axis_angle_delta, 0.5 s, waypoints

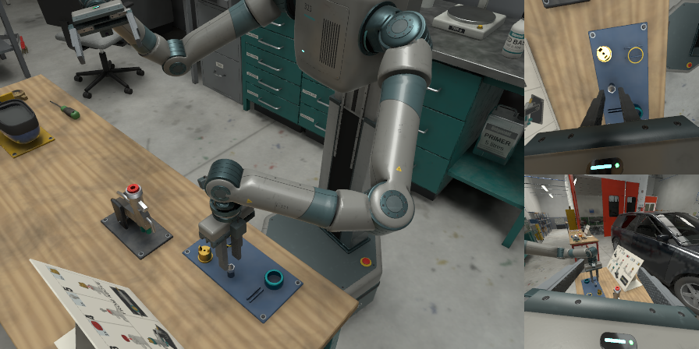R 670 -160 464, 22 96 -19, 96 -25 -15, 128. L 621 276 75, 0 0 -100, -98 -21 0, 32. Base. Camera 921 822 889, -44 -61 -66, -82 58 1

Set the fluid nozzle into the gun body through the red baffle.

right position: 0.0 0.0 0.0; rotation: -0.03 1.00 0.06 0.1
left position: -0.1 -0.3 -3.0; rotation: -0.06 -0.55 -0.83 0.7
base: 0.0 0.0 0.0
